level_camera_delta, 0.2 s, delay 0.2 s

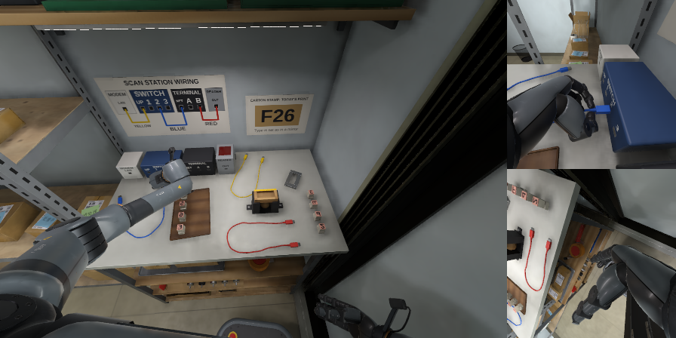R 186 645 79, -91 26 32, 36 89 29, 96, tips 17 -13 122, 29 106 123, 6 107 125, -18 107 121. L -399 675 560, -8 81 58, 95 -12 30, 0, tips 17 -36 108, 25 -56 109, 6 -44 75, -13 -40 67. Base. Head 6 48. Camera 708, 0 74 68, 100 0 0

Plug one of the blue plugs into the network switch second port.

R500500501500500500500r500500500 L500501497500501500501t500500500i500501500m500500500r500500500 B500500499
